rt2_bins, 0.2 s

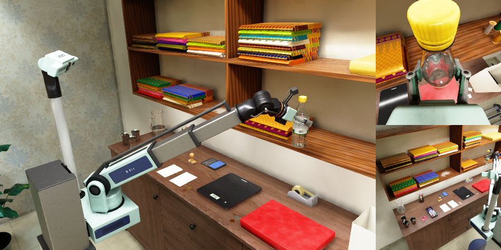R 716 -603 554, 83 -25 -50, -29 -96 0, 61. Base. Camera -395 -1287 1028, 56 75 -35, 79 -61 -6

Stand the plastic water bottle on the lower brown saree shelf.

0 163 114 127 129 129 126 100 128 128 128
